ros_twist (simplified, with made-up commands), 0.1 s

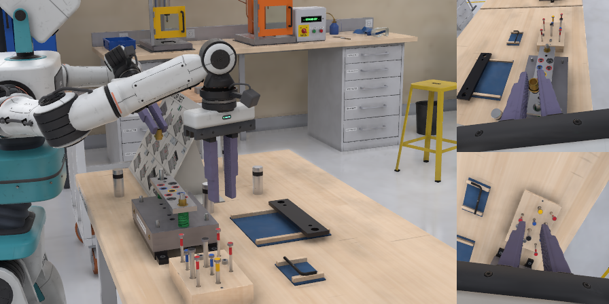R 480 -530 219, 0 0 -100, -91 -42 0, 27. L 384 -86 252, 34 -75 -57, -91 -42 0, 17. Base. Camera 320 -1742 636, 14 95 -27, 99 -15 -3

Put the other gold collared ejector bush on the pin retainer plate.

right_twist: {linear: {x: 0.000, y: 0.000, z: 0.000}, angular: {x: 0.00, y: 0.00, z: 0.00}}
right_gripper: {position: 0.027}
left_twist: {linear: {x: 0.001, y: -0.002, z: -0.172}, angular: {x: 0.00, y: 0.00, z: 0.00}}
left_gripper: {position: 0.000}
cmd_vel: {linear: {x: 0.000, y: 0.000}, angular: {z: 0.00}}
